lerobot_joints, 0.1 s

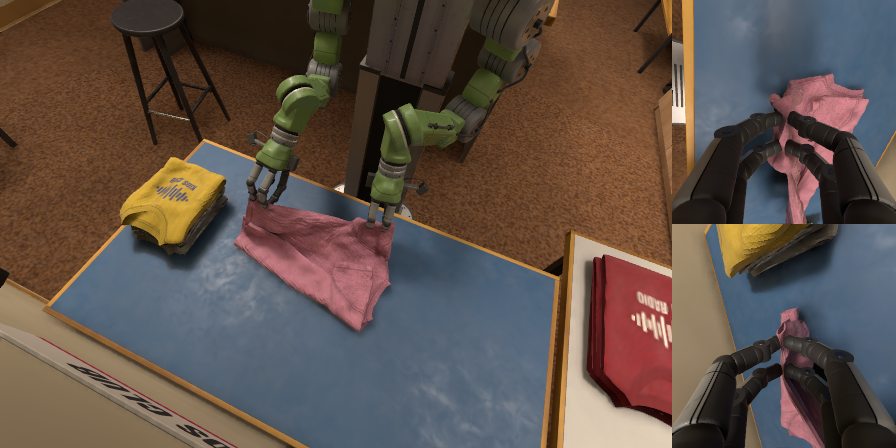R joints -12 -33 40 115 135 103 -15, 477 -171 943, 63 -10 -77, -76 11 -64, 0, tips 18 -8 145, 18 7 144, -18 7 144, -18 -9 145. L joints -25 -40 57 103 120 131 -16, 399 107 915, 33 7 -94, 92 20 34, 1, tips 19 9 145, 18 -7 144, -18 -8 144, -18 7 144. Torso joints 720. Base. Camera 861 155 1615, -50 -17 -85, -41 91 6
{"right_j1.pos": -12.1, "right_j2.pos": -32.6, "right_j3.pos": 40.0, "right_j4.pos": 115.2, "right_j5.pos": 134.8, "right_j6.pos": 102.5, "right_j7.pos": -14.6, "right_grip.pos": 0, "right_thumb_x.pos": 18.1, "right_thumb_y.pos": -8.2, "right_thumb_z.pos": 144.8, "right_index_x.pos": 18.4, "right_index_y.pos": 7.0, "right_index_z.pos": 143.8, "right_middle_x.pos": -18.4, "right_middle_y.pos": 7.0, "right_middle_z.pos": 143.9, "right_ring_x.pos": -18.4, "right_ring_y.pos": -8.8, "right_ring_z.pos": 144.5, "left_j1.pos": -24.5, "left_j2.pos": -39.6, "left_j3.pos": 57.1, "left_j4.pos": 103.3, "left_j5.pos": 120.2, "left_j6.pos": 131.4, "left_j7.pos": -16.0, "left_grip.pos": 0, "left_thumb_x.pos": 18.7, "left_thumb_y.pos": 9.4, "left_thumb_z.pos": 144.6, "left_index_x.pos": 18.4, "left_index_y.pos": -7.3, "left_index_z.pos": 144.0, "left_middle_x.pos": -18.4, "left_middle_y.pos": -8.1, "left_middle_z.pos": 144.4, "left_ring_x.pos": -18.4, "left_ring_y.pos": 7.5, "left_ring_z.pos": 144.4, "t1.pos": 719.8, "forward.pos": 0.0, "left.pos": 0.0, "turn_left.pos": 0.0}

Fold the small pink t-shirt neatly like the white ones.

{"right_j1.pos": -13.2, "right_j2.pos": -32.8, "right_j3.pos": 37.3, "right_j4.pos": 116.9, "right_j5.pos": 134.9, "right_j6.pos": 96.2, "right_j7.pos": -9.6, "right_grip.pos": 0, "right_thumb_x.pos": 18.6, "right_thumb_y.pos": 13.8, "right_thumb_z.pos": 132.5, "right_index_x.pos": 18.4, "right_index_y.pos": -22.9, "right_index_z.pos": 124.8, "right_middle_x.pos": -18.4, "right_middle_y.pos": -23.9, "right_middle_z.pos": 124.0, "right_ring_x.pos": -18.4, "right_ring_y.pos": 23.1, "right_ring_z.pos": 124.4, "left_j1.pos": -24.9, "left_j2.pos": -39.5, "left_j3.pos": 56.2, "left_j4.pos": 104.8, "left_j5.pos": 120.9, "left_j6.pos": 129.0, "left_j7.pos": -15.9, "left_grip.pos": 0, "left_thumb_x.pos": 18.4, "left_thumb_y.pos": -12.6, "left_thumb_z.pos": 132.4, "left_index_x.pos": 18.4, "left_index_y.pos": 23.4, "left_index_z.pos": 124.1, "left_middle_x.pos": -18.4, "left_middle_y.pos": 23.6, "left_middle_z.pos": 124.5, "left_ring_x.pos": -18.4, "left_ring_y.pos": -24.4, "left_ring_z.pos": 124.2, "t1.pos": 719.8, "forward.pos": -0.2, "left.pos": -0.1, "turn_left.pos": 0.0}
